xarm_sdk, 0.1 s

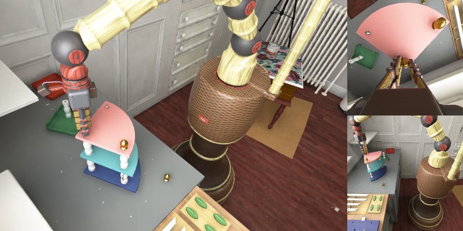R 755 -125 1034, 0 0 -100, 41 91 0, 22. Base. Camera 994 368 1628, -59 -41 -70, -67 73 14
arm.set_servo_cartesian([755.3, -125.4, 1034.0, -179.9, 0.1, 155.6])
arm.set_gripper_position(143)
base.move(0.0, 0.0, 0.0)

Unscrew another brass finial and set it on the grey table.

arm.set_servo_cartesian([754.6, -125.4, 1032.1, -179.9, 0.0, 155.2])
arm.set_gripper_position(222)
